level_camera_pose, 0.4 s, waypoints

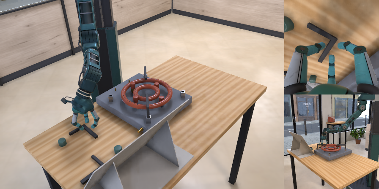R -289 780 899, 0 100 1, 73 0 68, 39, tips 0 -28 152, 24 14 152, -24 14 153. Base. Camera 809, -3 57 82, 100 5 0
R428695475500600501573500568039t500500500i500500500m500500500 B500500500

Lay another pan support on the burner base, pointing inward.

R428698475499600500573500568039 B500500499
